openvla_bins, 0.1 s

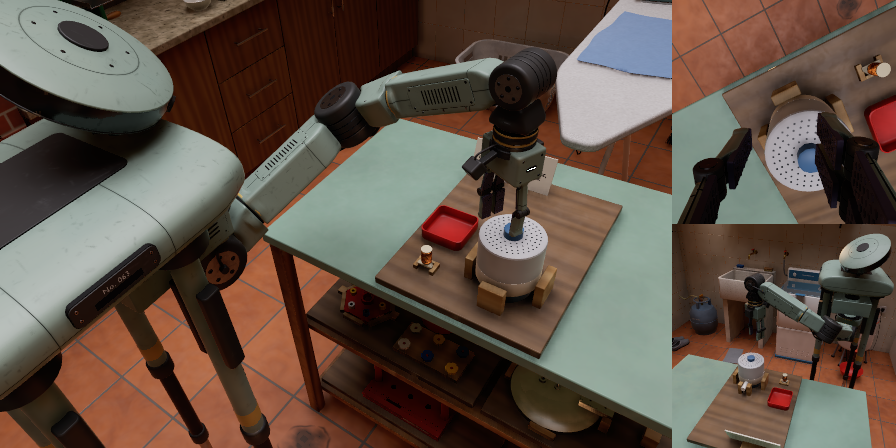R 278 -14 909, 10 75 65, -44 -56 70, 50. Camera 1696, -10 -75 -66

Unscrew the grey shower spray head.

138 122 137 129 133 132 107
